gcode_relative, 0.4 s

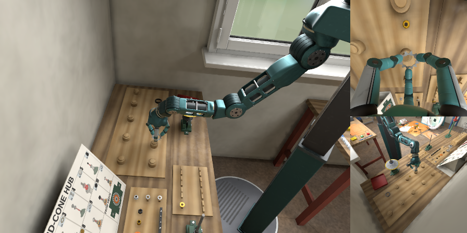R 487 341 83, 0 1 -100, -99 -14 -1, 37, tips 0 -24 152, 25 14 153, -24 14 153. Base. Camera -44 929 914, 45 -61 -66, -74 -66 11

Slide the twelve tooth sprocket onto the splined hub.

G91 G1 X-4.3 Y-62.0 Z62.2 A-0.4 B0.2 C-4.3 S21.8
